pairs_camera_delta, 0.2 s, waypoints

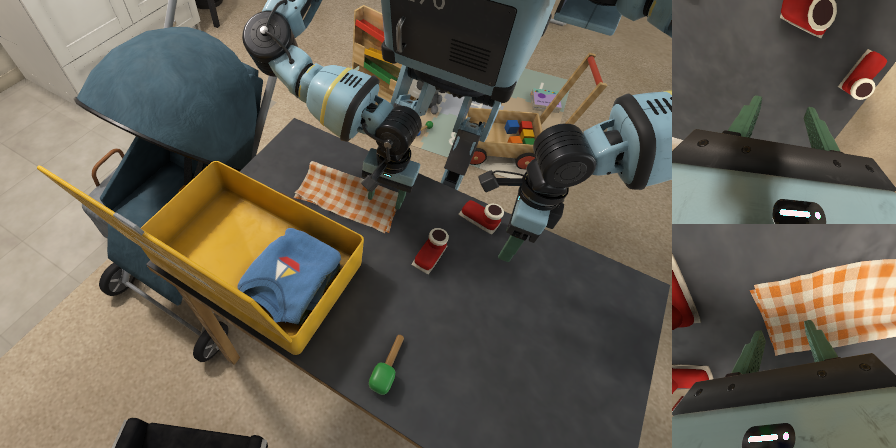R 113 -59 964, -2 56 83, -92 -34 21, 56. L 322 31 774, -5 63 78, 45 -68 58, 60. Base. Camera 806, 0 -57 -82

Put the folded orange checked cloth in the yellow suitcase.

R: position x=+3 y=+7 z=+13 rotation rx=+0.0 ry=+0.0 rz=+0.0 | L: position x=+0 y=+0 z=+0 rotation rx=+0.1 ry=-0.1 rz=+0.1 | base forward=+0 left=+0 turn_left=+0.0
